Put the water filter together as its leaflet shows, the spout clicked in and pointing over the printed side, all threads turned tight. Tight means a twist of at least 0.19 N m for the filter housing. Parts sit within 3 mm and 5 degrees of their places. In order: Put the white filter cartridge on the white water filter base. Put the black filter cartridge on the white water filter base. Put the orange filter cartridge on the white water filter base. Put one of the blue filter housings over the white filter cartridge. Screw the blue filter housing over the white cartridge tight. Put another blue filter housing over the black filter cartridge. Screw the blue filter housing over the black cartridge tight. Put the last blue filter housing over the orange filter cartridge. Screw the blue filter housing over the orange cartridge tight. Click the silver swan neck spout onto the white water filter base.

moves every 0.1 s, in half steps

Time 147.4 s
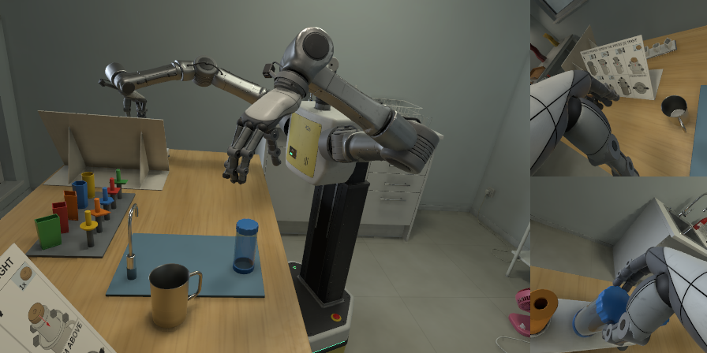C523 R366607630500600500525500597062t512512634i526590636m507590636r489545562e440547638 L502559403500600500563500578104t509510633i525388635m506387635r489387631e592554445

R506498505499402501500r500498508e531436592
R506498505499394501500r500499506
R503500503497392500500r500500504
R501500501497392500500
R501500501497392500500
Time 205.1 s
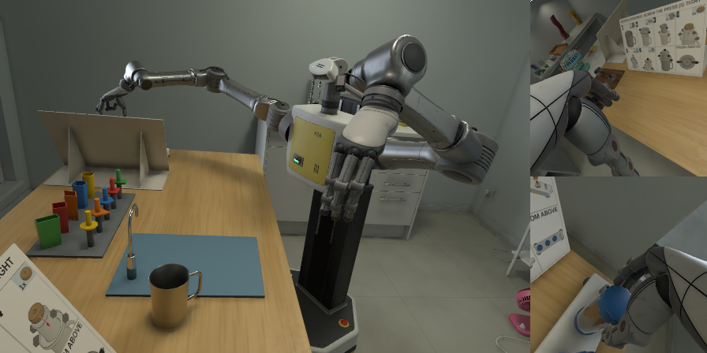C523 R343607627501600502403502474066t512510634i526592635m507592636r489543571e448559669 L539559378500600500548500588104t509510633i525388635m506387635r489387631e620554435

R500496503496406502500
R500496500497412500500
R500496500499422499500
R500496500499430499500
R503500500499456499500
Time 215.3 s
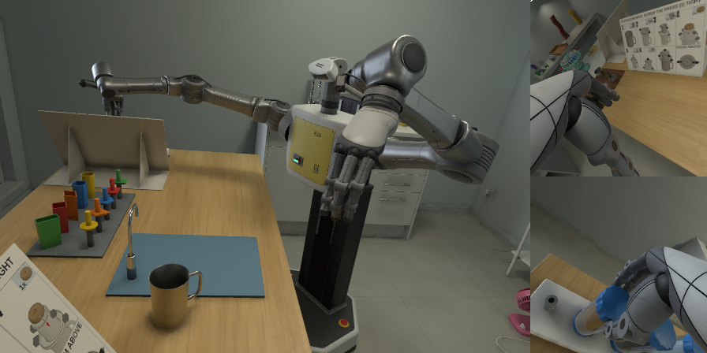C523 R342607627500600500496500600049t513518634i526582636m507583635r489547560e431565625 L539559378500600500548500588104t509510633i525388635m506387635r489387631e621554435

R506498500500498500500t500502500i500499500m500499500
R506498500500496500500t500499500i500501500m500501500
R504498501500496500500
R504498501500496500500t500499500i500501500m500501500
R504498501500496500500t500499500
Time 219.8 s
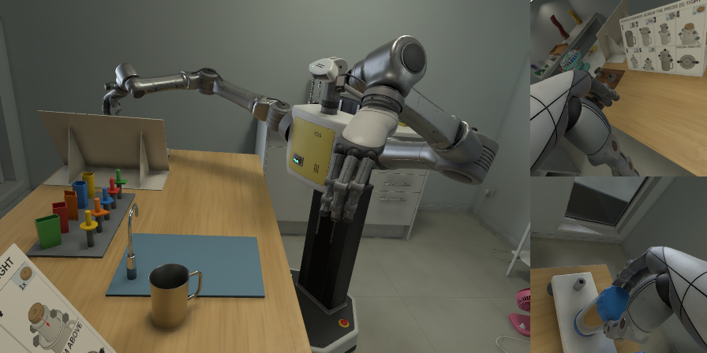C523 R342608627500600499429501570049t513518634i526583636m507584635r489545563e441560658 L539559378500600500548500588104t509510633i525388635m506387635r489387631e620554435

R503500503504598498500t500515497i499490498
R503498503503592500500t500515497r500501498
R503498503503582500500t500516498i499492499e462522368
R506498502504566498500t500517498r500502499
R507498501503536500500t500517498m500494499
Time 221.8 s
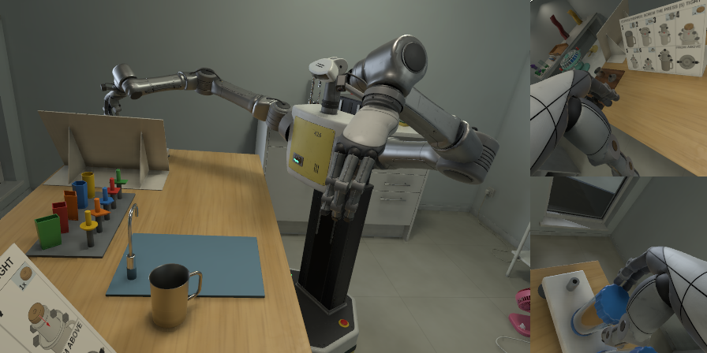C523 R343608627500600501430499572066t512510634i526592636m507592635r489545567e439560654 L539559378500600500548500588104t509510633i525388635m506387635r489387631e621554435

R501498499497400500500r500498504
R503498500497400500500
R503498503496402499500i500499500
R502494504496404499500
R500494503496406502500
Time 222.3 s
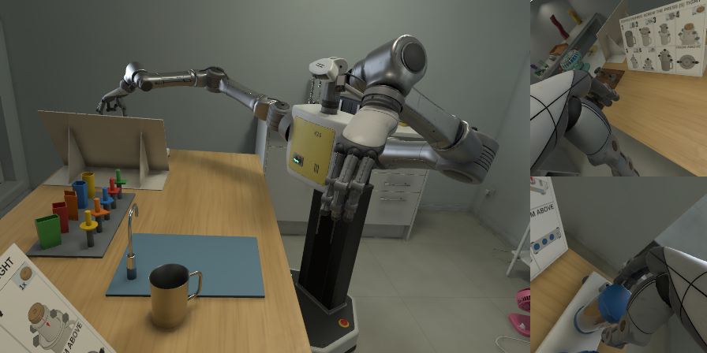C523 R343608627501600502403502477066t512510634i526592636m507592635r489543571e448559669 L539559378500600500548500588104t509510633i525388635m506387635r489387631e620554435

R499496501496406502500e489504485
R500496500497406500500
R500494500497414500500
R500494500497422500500
R501498499499436501500
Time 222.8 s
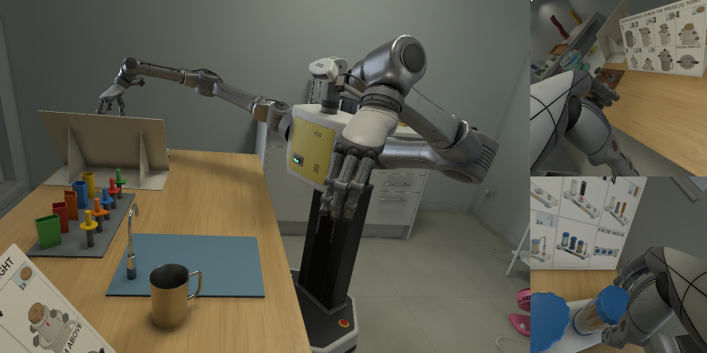C523 R343607627499600500449500414066t512510634i526592636m507592635r489543571e441563659 L539559378500600500548500588104t509510633i525388635m506387635r489387631e620554435

R505500497499466499500
hold
hold
hold
hold
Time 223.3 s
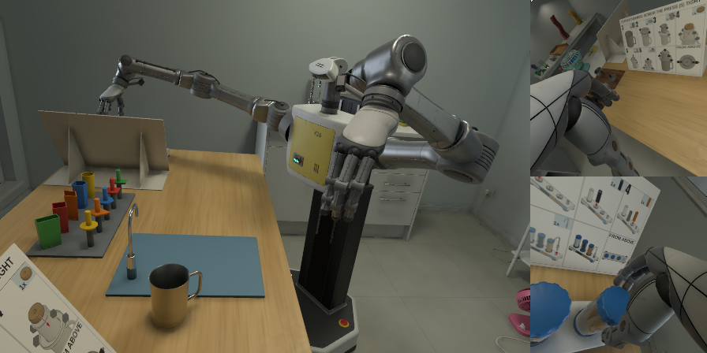C523 R343608627500600500457500410066t512510634i526592636m507592635r489543571e437565651 L539559378500600500548500588104t509510633i525388635m506387635r489387631e621554435

R503500500500502500500t500501500m500499500
Rt501504500i500496500m500495500
R504498501500504500500t501505500
Rt501505500i500495500m500495500
R503498500500504500500t501504500i500495500m500495500
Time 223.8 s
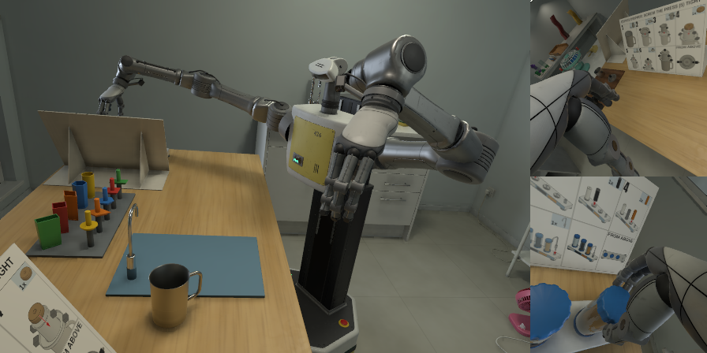C523 R343608627500600500454500411055t513515634i526587636m507586635r489543571e438564653 L539559378500600500548500588104t509510633i525388635m506387635r489387631e621554435

R503498500500504500500t501504500i500495500m500495500
R503498500500504500500t501504500i500495500m500495500
R504498501500510500500t500499500i500498500m500501500
R503498503501538501500t500506499i499497499m500497499r500500499
R503498503501568501500t501513498i499495499m500494498r500500497
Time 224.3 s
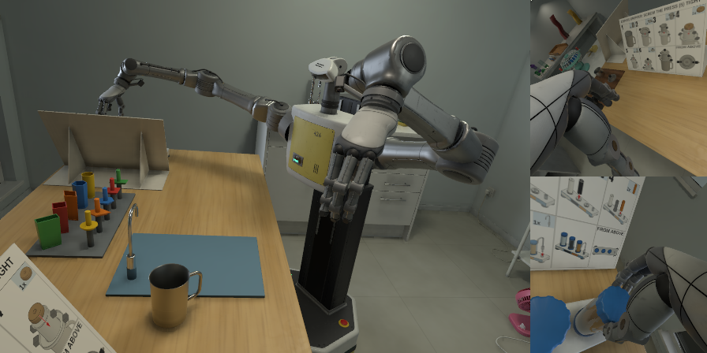C523 R343608627501600501436502423051t513517634i526583635m507584635r489543571e441563659 L539559378500600500548500588104t509510633i525388635m506387635r489387631e620554435

R504498501499586501500t501518498i499492499m500491498
R504498501497594503500t501516498i499491499r500500497
R504498498500596503500t501515498i499490499r500500497
R501498499500598503500t500514498r500500497
R501498499500598503500t500514498m499490498r500500497
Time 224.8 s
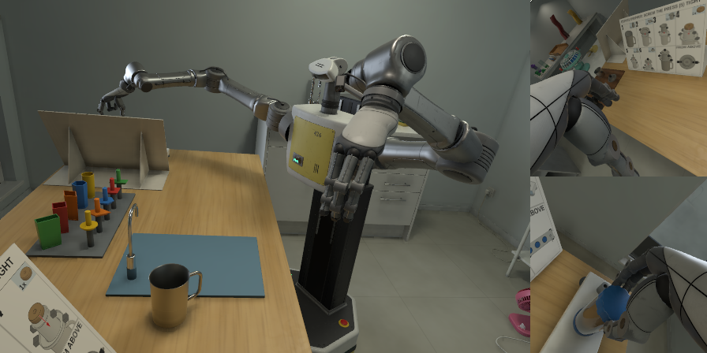C523 R343608627501600500400501502049t513519634i526583636m507584635r489543565e448559669 L539559378500600500548500588104t509510633i525388635m506387635r489387631e620554435

R503498500501598501500t500515498m499491498r500501497
R501498501501600501500t500515498r500501497
R501498501501600501500t500515498
R501498501503600500500t500515497r500501498e450512400
R503498503503598500500t500516497
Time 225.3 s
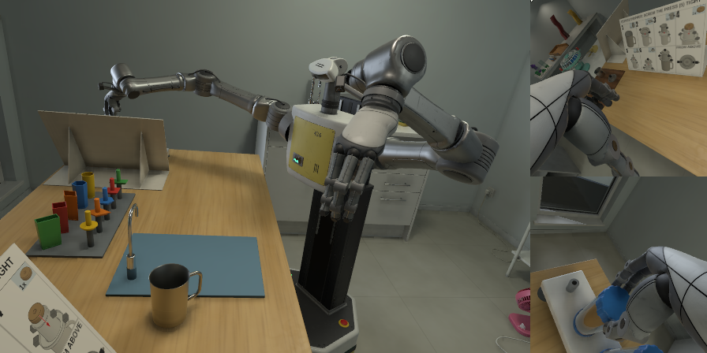C523 R342608627500600499436501576049t513518634i526583636m507583635r489544562e438562653 L539559378500600500548500588104t509510633i525388635m506387635r489387631e620554435

R504498501503592500500t500516497r500501499
R503498503503584500500t501516497i498492498m500493498r500502499
R504498501504566498500t500516497e474522367
R506498500503534500500t501517497i499493499
Rt501517497
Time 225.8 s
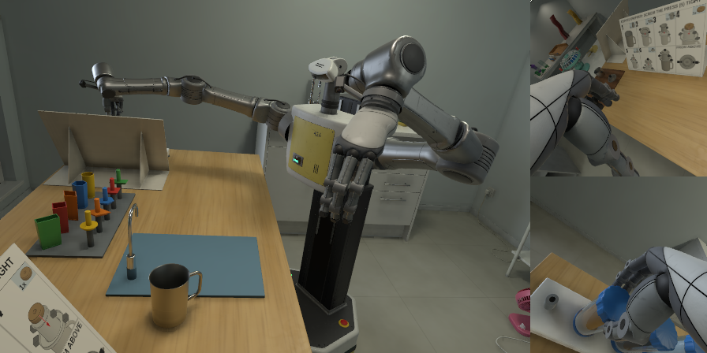C523 R342608627500600499495501600049t513518634i526583635m507583635r489547560e431566626 L539559378500600500548500588104t509510633i525388635m506387635r489387631e621554435

R506498502503502500500t500516498
Rt500516498i499491499
Rt500516498
Rt500510499i499495499m500495499
R506498502500498500500t500502500i500499500m500499500
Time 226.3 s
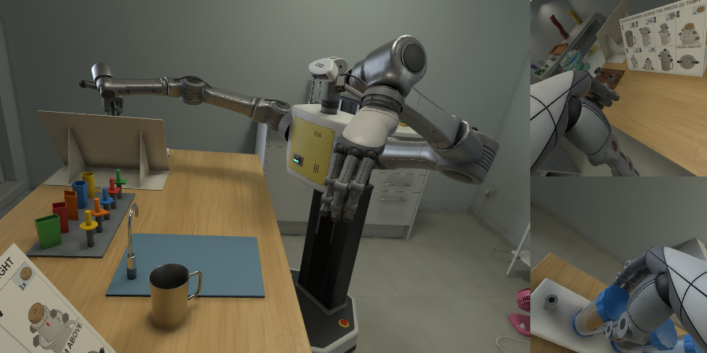C523 R342608627500600500496500600049t513518634i526583635m507584635r489547560e431566625 L539559378500600500548500588104t509510633i525388635m506387635r489387631e621554435

R506498502500496500500t500499500i500501500m500501500
R504498501500496500500
R504498501500496500500t500499500i500501500m500501500
R504498501500496500500i500501500m500501500
R503498503500484500500t499496500i500504500m500504500
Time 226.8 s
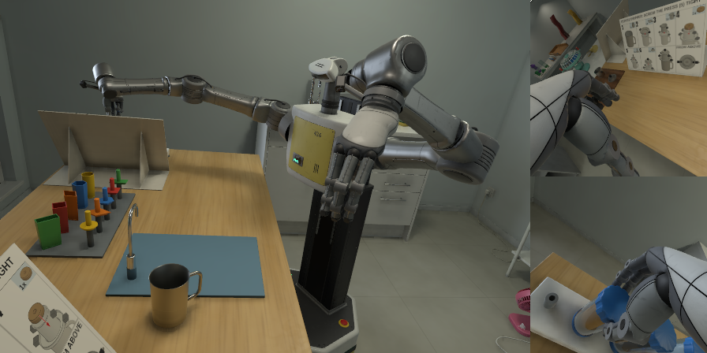C523 R343608627500600500490500600054t513515634i526585636m507586635r489547560e431565627 L539559378500600500548500588104t509510633i525388635m506387635r489387631e621554435

R503498503500452500500t499494500i499507500m500507500r500498504e517480574
R506498502499424501500r500499505
R507498504497410500500r500499506
R504498501497404500500r500499506
R503498500497402500500r500499505e542488588
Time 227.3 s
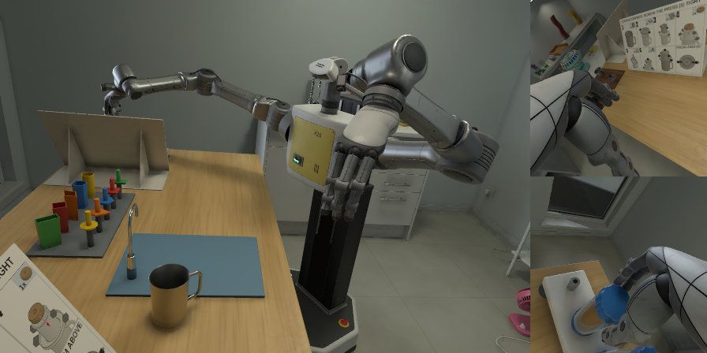C523 R343608627500600501424500565066t512510634i525592636m507592635r489544568e439561654 L539559378500600500548500588104t509510633i525388635m506387635r489387631e621554435

R503498500497400500500r500499504
R503498500497400500500r500499502
R503498503497402500500
R502496504497404500500
R500496503497404500500
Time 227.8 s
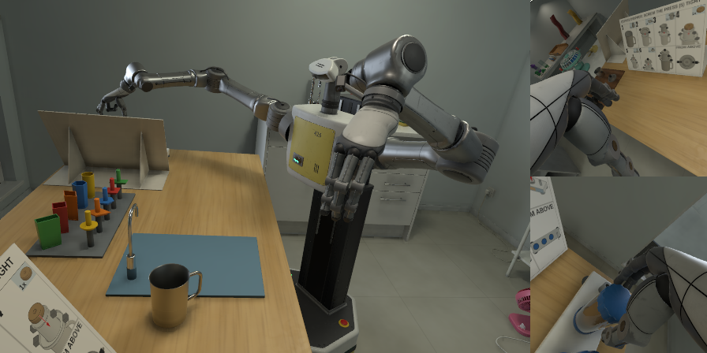C523 R343608627501600502403501477066t512510634i525592636m507592635r489543571e448559670 L539559378500600500548500588104t509510633i525388635m506387635r489387631e620554435

R499498501497406500500
R500496500496408502500
R500496500497414500500e458516439
R500494500499422499500
R503496497499438499500
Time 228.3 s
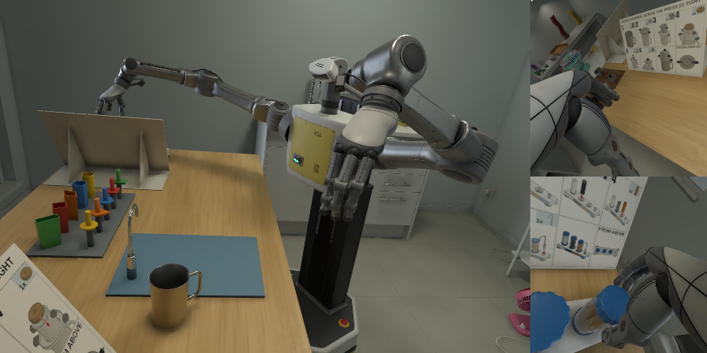C523 R343608628500600501444501417066t512510634i525592636m507592635r489543571e441563659 L539559378500600500548500588104t509510633i525388635m506387635r489387631e620554435

R505500497499466499500
R506500500499490499500
hold
hold
R504498498
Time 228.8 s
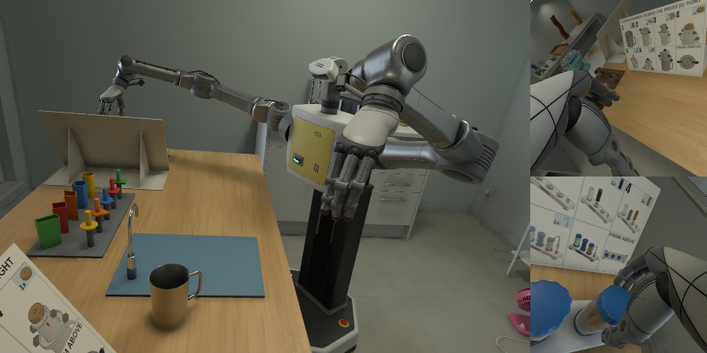C523 R343608627500600500457500410066t512510634i525592636m507592635r489543571e437565652 L539559378500600500548500588104t509510633i525388635m506387635r489387631e621554435

Rt500501500i500499500m500499500
Rt501505500i500496500m500495500
R504498501500502500500i500495500
R504496501500504500500t501505500i500495500m500495500
R504496501500504500500t501504500i500495500m500495500
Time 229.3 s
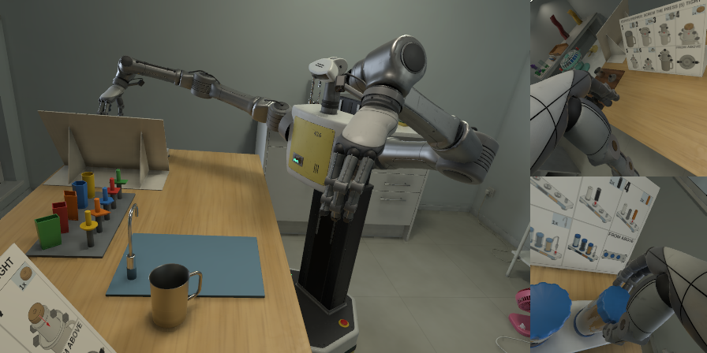C523 R343608627500600500455500411055t513515634i525586636m507586635r489543571e438565652 L539559378500600500548500588104t509510633i525388635m506387635r489387631e620554435

R503498500500504500500t501504500i500495500m500495500
R503500500500504500500t501504500i500495500m500499500
R503498500499504501500t500501500i500499500m500499500
R503498503499506501500t500508499i500497499m500496499r500500498
R503498503500524500500t501515498i499494499m500492498r500500497
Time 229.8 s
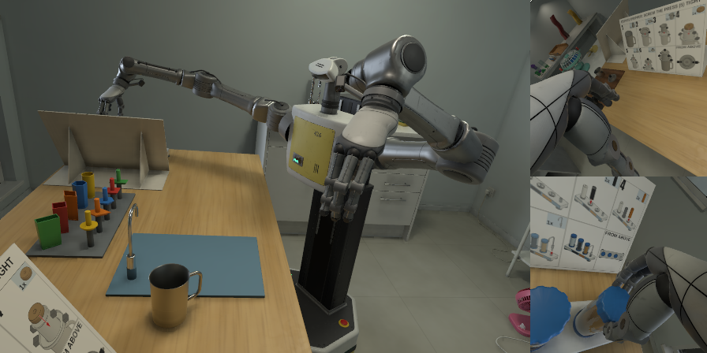C523 R343608627500600500449500414050t513517634i526583635m507585635r489543570e439564655 L539559378500600500548500588104t509510633i525388635m506387635r489387631e620554435

R503498500500546500500t501517498i499492499m500491498r500500497
R504498501501562501500t501518497i499491499m500490498r500500497
R504498501499570501500t501518497i499490499r500500497
R503498500499566501500t501517497r500500497
R503498500499554501500t501517497r500500497
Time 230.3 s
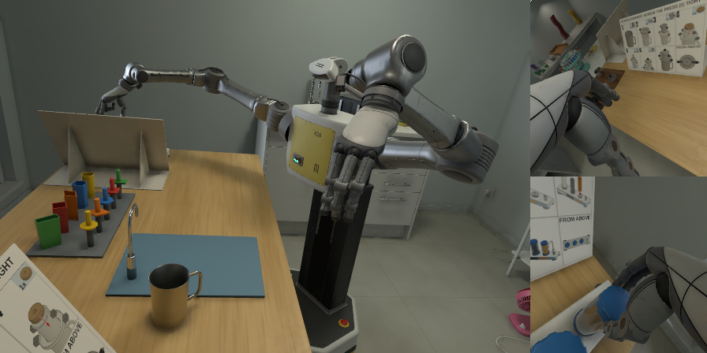C523 R343608627501600500413501451049t513519634i526583636m507584635r489544566e447560669 L539559378500600500548500588104t509510633i525388635m506387635r489387631e620554435

R503498500500548503500t501517497r500501497
R503498500501546501500t501517497r500501497
R501498501500546500500t501517497
R501498501500546500500t501517497r500501498
R501498501500546500500t501517497
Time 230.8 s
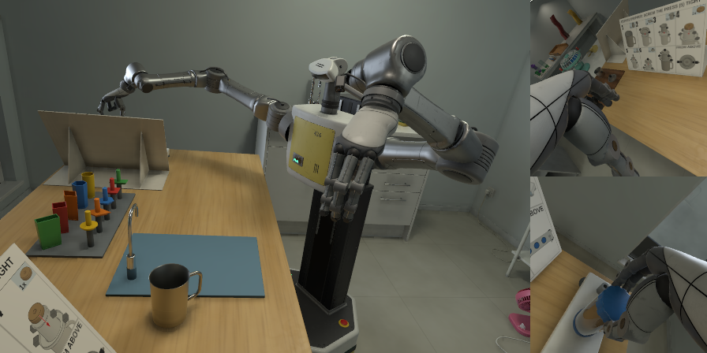C523 R343608627500600500400500493049t513519634i527583636m508584636r489545561e448560670 L539559378500600500548500588104t509510633i525388635m506387635r489387631e620554435

R501498501501546501500t501517497r500502499
R501498501501538501500t501517497
R501498501500526500500t501517497
R501498501500518500500t502517497
R503500503501516499500t502518497
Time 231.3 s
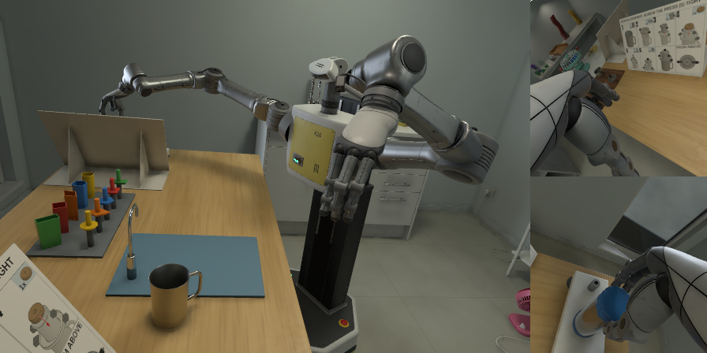C523 R343608627500600500403500524049t513518634i527582636m508584636r489547560e446560667 L539559378500600500548500588104t509510633i525388635m506387635r489387631e620554435

R501498501500498500500t502518497
R501498501
hold
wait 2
Rt502515498i498493499m499492498
R503498503500498500500t501506499i499497499m500497499
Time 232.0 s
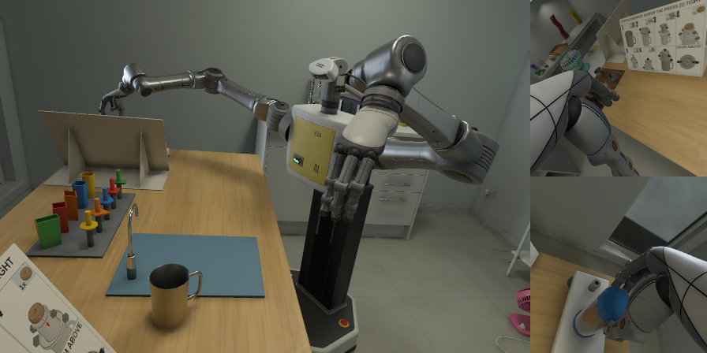C523 R343608627500600500402500521049t513518634i527582636m507583636r489547560e446560667 L539559378500600500548500588104t509510633i525388635m506387635r489387631e620554435

Rt500499500i500501500m501500500
R503498503500498500500m500501500
R501498501500496500500t500499500
R501494501i500501500m500501500
R503476500500504500500t500498500i500502500m500502500
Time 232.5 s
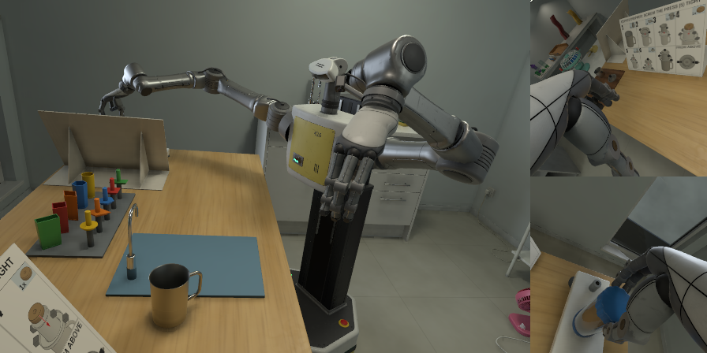C523 R342608627500600500402500518053t513516634i527584636m507585636r489547560e446560667 L539559378500600500548500588104t509510633i525388635m506387635r489387631e620554435

R503454500497508500500t499496500i500504500m500504500
R504428498494504500500t500497500i500504500m500503500r500499502
R504408496493498502500t500499500i499503500m500501500r500498505
R508402488490496502500i499501500r500497507
R511406478489496503500r500498507
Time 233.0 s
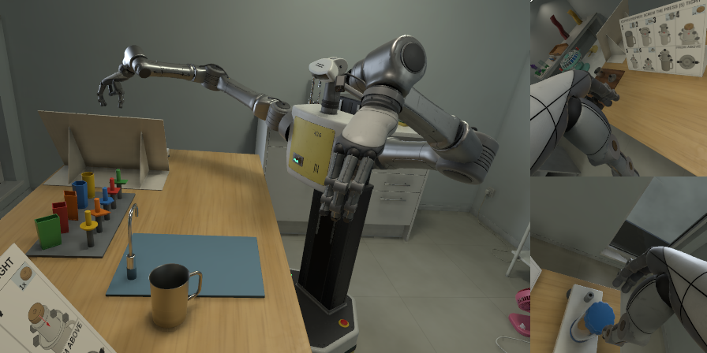C523 R343588625499600494402500520059t512513634i526589636m507588636r489544565e447556665 L539559378500600500548500588104t509510633i525388635m506387635r489387631e620554435

R515428465490496502500r500499505e498478482
R518452452492496501500r500500503
R524468433490496502500
R530476415487494502500r500500501
R535478403485494502500
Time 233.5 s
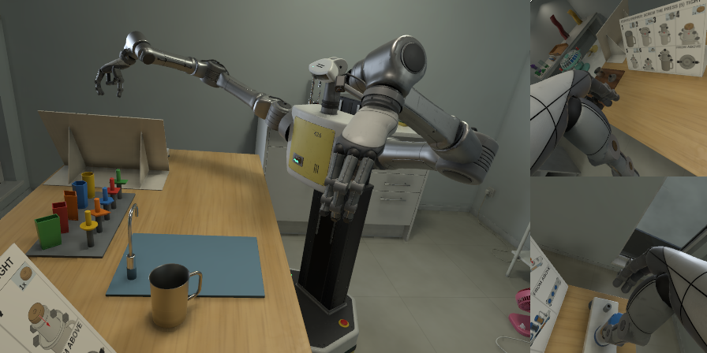C523 R348576612497599485401500516059t512513634i526589636m507588636r489543571e446552662 L539559378500600500548500588104t509510633i525388635m506387635r489387631e620554435

R538476397482494502500
R538476394482494502500e489490474
R539476393483492501500
R539476393482492500500
R538480394480494501500
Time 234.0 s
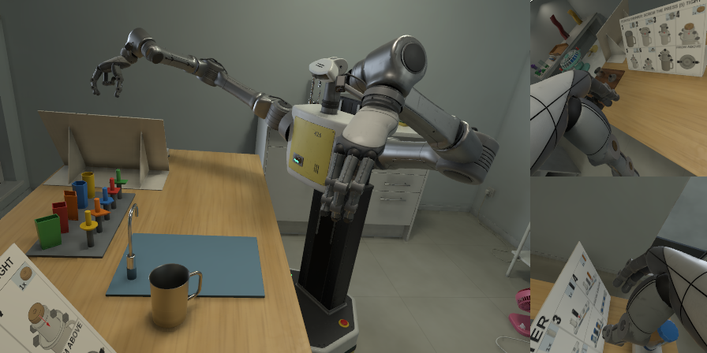C523 R359569578497595468400500510059t512513634i526589636m507588636r489543571e443550656 L539559378500600500548500588104t509510633i525388635m506387635r489387631e620554435

R538484394483494501500
R538488394483492501500e482494454
R536496396483494501500
R537504401486494501500
R529520419489496501500
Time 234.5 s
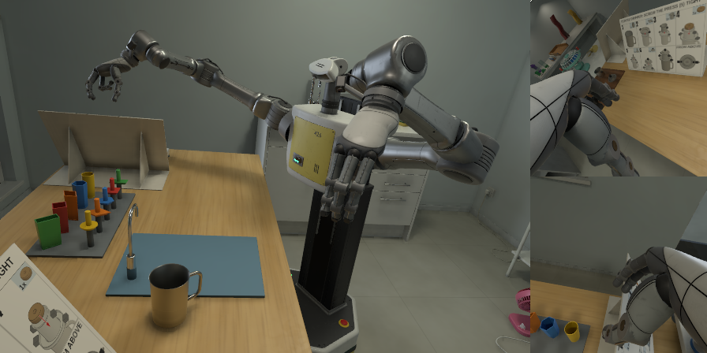C523 R368567548498589454400500504059t512513634i526589636m507588636r489543571e439550645 L539559378500600500548500588104t509510633i525388635m506387635r489387631e620554435

R522530439492496501500
R514536467492496501500
R506536487
R504520498
R501506501497500500500
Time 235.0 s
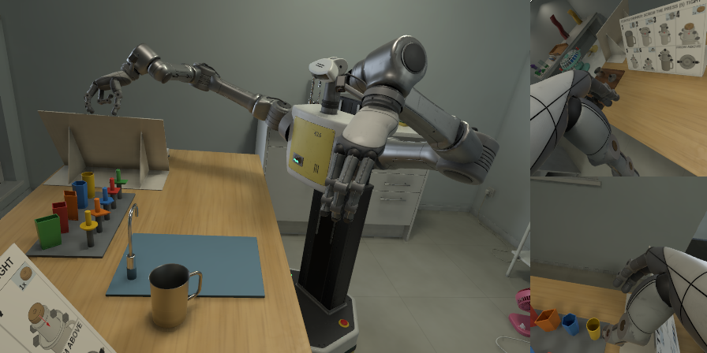C523 R372575539499587450400500502059t512513634i526589636m507588636r489543571e437554643 L539559378500600500548500588104t509510633i525388635m506387635r489387631e621554435

hold
hold
R502498504
hold
R502498504
R501496508
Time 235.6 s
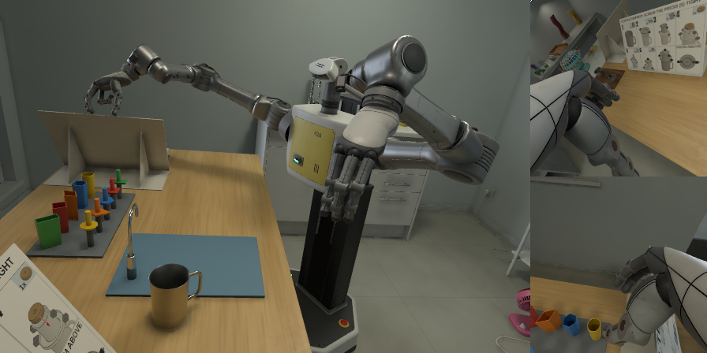C523 R372575539499586449400500502059t512513634i526589636m507588636r489543571e437555643 L539559378500600500548500588104t509510633i525388635m506387635r489387631e621554435

hold
R500498506
hold
hold
hold
R501498501 B497505500
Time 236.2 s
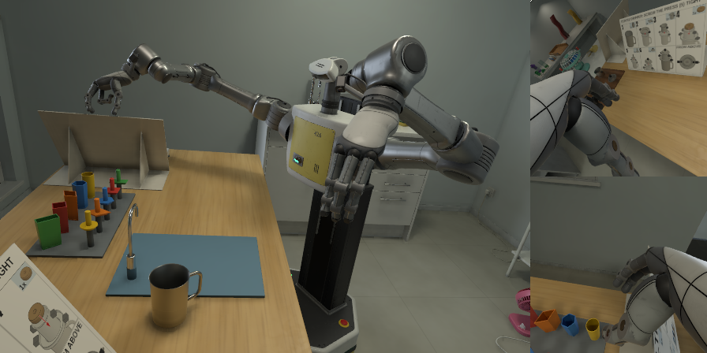C523 R371575539499586449400500502059t512513634i526589636m507588636r489543571e437555644 L539559378500600500548500588104t509510633i525388635m506387635r489387631e620554435

B491516500
B483530499
B477540499
B475544500
B476542500
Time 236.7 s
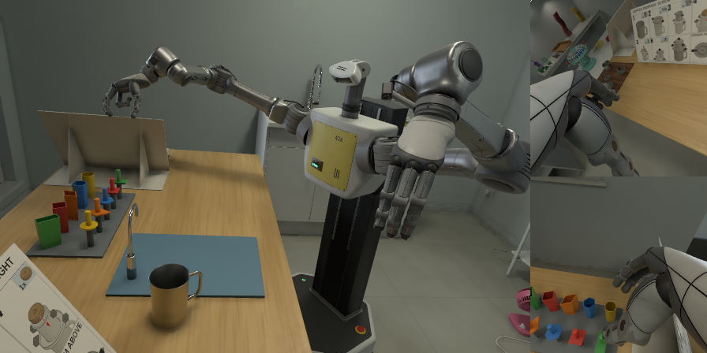C523 R390574532499586449400500502059t512513634i526589636m507588636r489543571e455554636 L557559370500600500548500588104t509510633i525388635m506387635r489387631e638554427

B479535500
B486524500
B494511500
hold
hold
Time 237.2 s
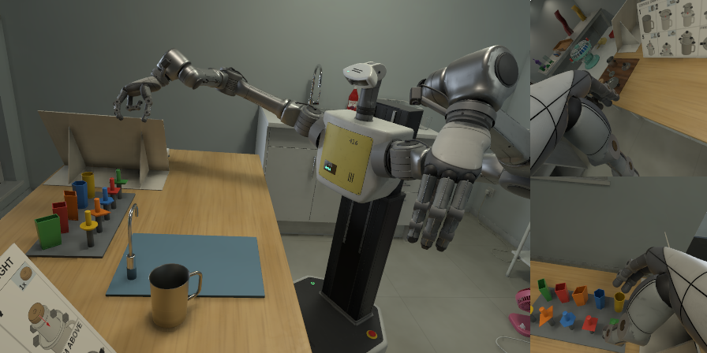C523 R400575527499586449400500502059t512513634i526589636m507588636r489543571e466555631 L568559365500600500548500588104t509510633i525388635m506387635r489387631e649554422

hold
hold
hold
hold
hold
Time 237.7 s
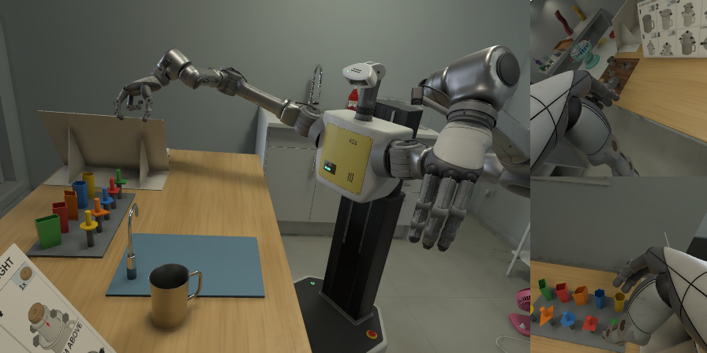C523 R401575527499586449400500502059t512513634i526589636m507588636r489543571e466555631 L568559365500600500548500588104t509510633i525388635m506387635r489387631e649554422

hold
hold
R510500482497500500500
R517504459494498500500
R524510433494496500500
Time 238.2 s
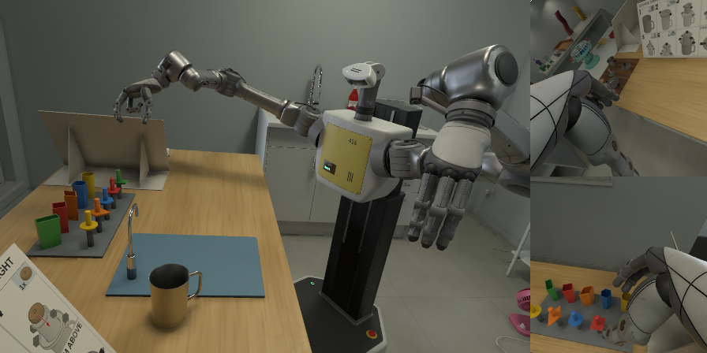C523 R403576520499585447400500501059t512513634i526589636m507588636r489543571e465555628 L568559365500600500548500588104t509510633i525388635m506387635r489387631e649554422

R530514415492496501500
R535514403487496499500e484514437
R539514396486494501500e485516430
R540514394484494500500e484524424
R539516393484494500500e487530424
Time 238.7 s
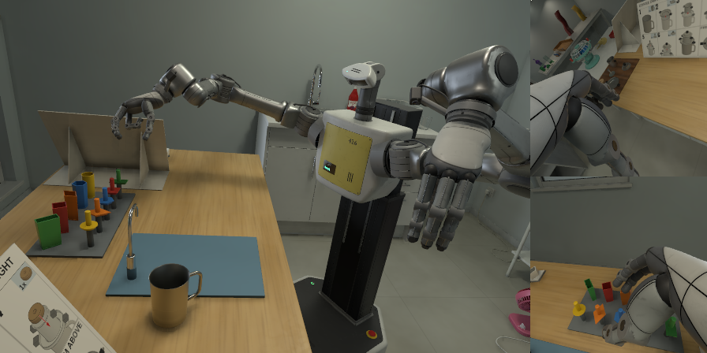C523 R412580491503578438400500496059t512513634i526589636m507588636r489543571e461560611 L568559365500600500548500588104t509510633i525388635m506387635r489387631e649554422

R538516394483494501500e491528423
R539518393482494500500e494534420
R539522396482494500500e497540419
R538528397482494500500e501544418
R536534399482494500500e505550419
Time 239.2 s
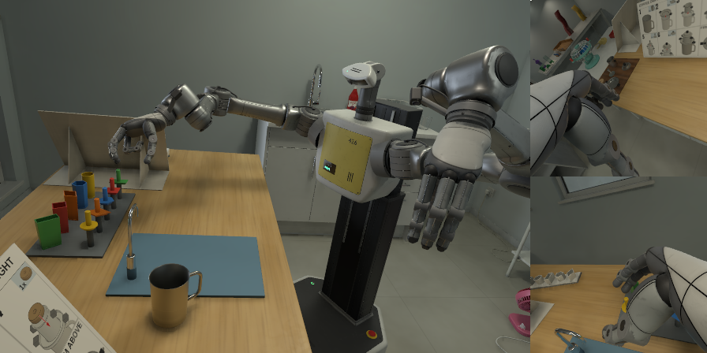C523 R423586461508568427401500490059t512513634i526589636m507588636r489543571e460568590 L568559365500600500548500588104t509510633i525388635m506387635r489387631e649554422

R534542402483494498500e511556416
R533554412483494498500e513566426
R527564425483494498500e513572437
R518574449484496500500e511574454
R511584472487496499500e510578474
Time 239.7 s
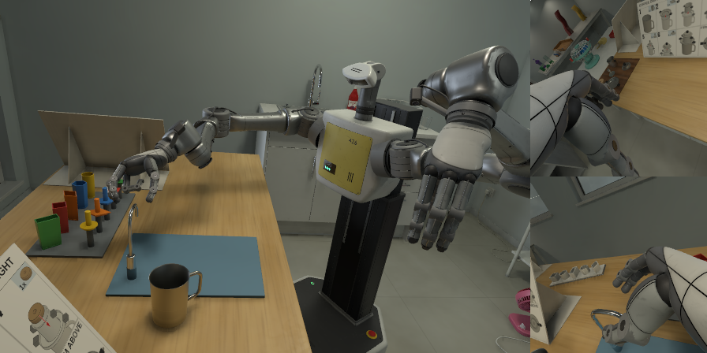C523 R430601440513558420401500484059t512513634i526589636m507588636r489543571e463585573 L568559365500600500548500588104t509510633i525388635m506387635r489387631e650554422

R504596490486496498500e509590492
R500604500486496498500
R499596501489496498500
R500578497491498498500
R505552488
